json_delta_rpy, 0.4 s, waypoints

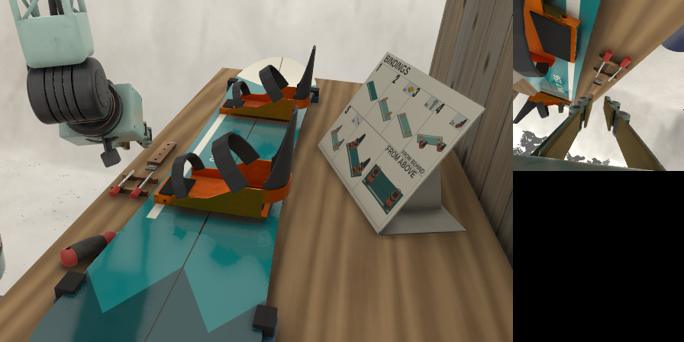R 91 -468 78, 82 8 -57, -19 97 -14, 28. Base. Camera -770 -818 483, 89 9 -46, 14 -99 7

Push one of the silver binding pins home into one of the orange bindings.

{"arm": {"position": {"x": -96.8, "y": 29.0, "z": -30.6}, "rotation": {"roll": 9.6, "pitch": -7.2, "yaw": -14.2}}}
